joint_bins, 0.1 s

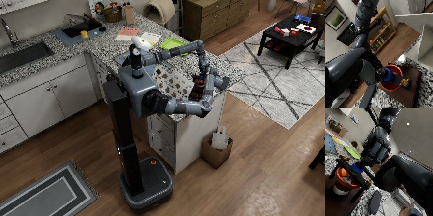R joints 61 27 -60 72 91 -18 -27, 710 109 211, 29 49 -82, 42 71 57, 0, tips 17 37 122, 24 49 123, 6 57 125, -14 43 56. L joints 58 36 -28 63 87 -90 -64, 667 178 226, 1 0 -100, 0 100 0, 17, tips 17 -29 123, 25 -63 124, 6 -62 124, -13 -42 57. Torso joints 840. Base. Camera -353 -1154 1494, 31 63 -71, 89 -46 -2

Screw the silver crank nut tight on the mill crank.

128 128 126 129 125 129 132 0 128 128 128 128 128 128 128 128 128 128 128 128 129 127 128 125 129 125 122 49 128 128 128 128 128 128 128 127 128 128 128 128 128 128 128 128
